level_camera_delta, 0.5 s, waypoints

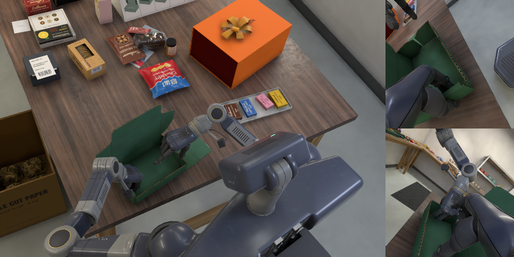R 50 1359 803, -36 91 -22, -77 -42 -48, 70, tips 15 -12 123, 16 101 125, 6 44 74, -10 40 66, -21 39 60. L -84 1475 733, -15 98 -11, -77 -18 -61, 3, tips 17 -30 125, 24 -48 123, 6 -48 125, -11 -44 56, -22 -42 51. Base. Camera 1496, 8 82 57, 100 -10 0

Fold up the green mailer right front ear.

R537520559506494491501t500500500i500504498m500500500r500501499l500500500 L500504500499499500497t507452475i494513493m497521485r500500499l500501501 B500500500
